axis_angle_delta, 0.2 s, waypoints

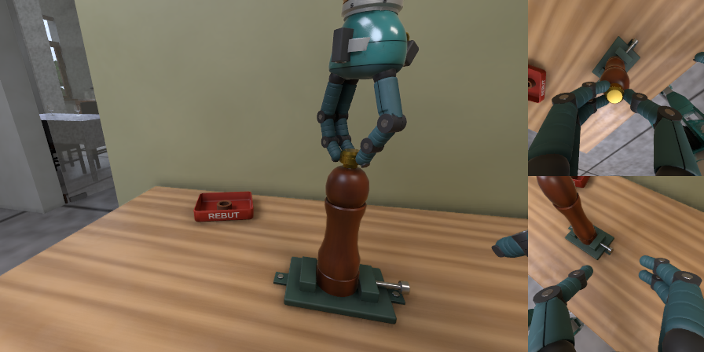R 474 -148 163, 47 46 -75, 70 -72 0, 66, tips 0 -42 146, 12 41 146, -12 41 146. L 519 27 220, -1 0 -100, -71 -70 0, 17, tips 0 18 144, 12 -16 146, -12 -17 146. Base. Head 20 19. Camera 196 31 292, 89 32 -33, 34 -94 0

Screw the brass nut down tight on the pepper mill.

right position: 0.0 0.0 0.0; gripper: 6.6; thumb: 0.0 0.0 0.0; index: 0.0 0.0 0.0; middle: 0.0 0.0 0.0
left position: -0.1 0.1 0.1; rotation: 0.00 0.00 -1.00 51.8; gripper: 0.2; thumb: 0.0 -1.9 -0.8; index: 0.0 1.5 -0.6; middle: 0.0 1.6 -0.6
base: 0.0 0.0 0.0
